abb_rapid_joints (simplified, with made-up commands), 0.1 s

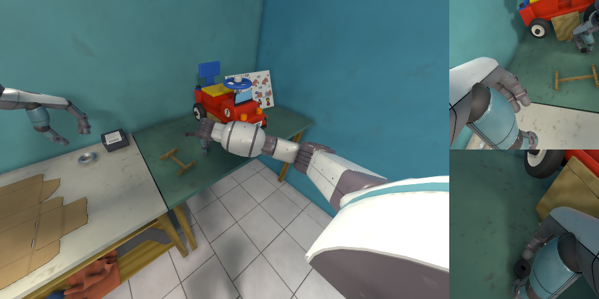R joints 70 48 -50 96 26 -82 78, 809 -363 821, 4 5 -100, 77 -64 0, 24, tips 21 27 154, 22 89 155, 8 54 93. L joints 107 40 -65 88 87 -73 -4, 824 114 1124, -4 -2 -100, -64 77 1, 45, tips 21 -25 153, 34 -90 155, 9 -90 155. Torso joints 451. Base. Head -36 41. Camera 198 -50 1415, 60 -45 -66, -59 -80 0
T_ROB_R: MoveAbsJ [69.6,48.0,-49.6,95.7,26.2,-82.2,77.7], v10, fine, tool0;
T_ROB_R: g_MoveTo 24.2;
T_ROB_R: Set_thumb [21.3,27.1,153.6];
T_ROB_R: Set_index [22.4,89.1,155.0];
T_ROB_R: Set_middle [8.4,54.2,92.9];
T_ROB_L: MoveAbsJ [107.2,40.0,-65.1,88.1,87.4,-72.5,-3.9], v10, fine, tool0;
T_ROB_L: g_MoveTo 44.6;
T_ROB_L: Set_thumb [21.4,-25.3,153.4];
T_ROB_L: Set_index [33.6,-90.4,154.8];
T_ROB_L: Set_middle [9.0,-90.1,154.6];
Set_torso [450.6];
Set_base [0.0,0.0,0.0];
Set_head [-36.5,41.4];

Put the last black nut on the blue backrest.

T_ROB_R: g_MoveTo 14.8;
T_ROB_R: Set_thumb [21.3,35.1,153.6];
T_ROB_R: Set_index [22.4,83.1,155.0];
T_ROB_R: Set_middle [9.0,54.3,92.8];
T_ROB_L: g_MoveTo 44.7;
T_ROB_L: Set_thumb [21.4,-24.8,153.5];
T_ROB_L: Set_index [33.8,-91.1,155.0];
T_ROB_L: Set_middle [9.2,-89.7,154.8];
Set_base [0.2,0.0,0.0];
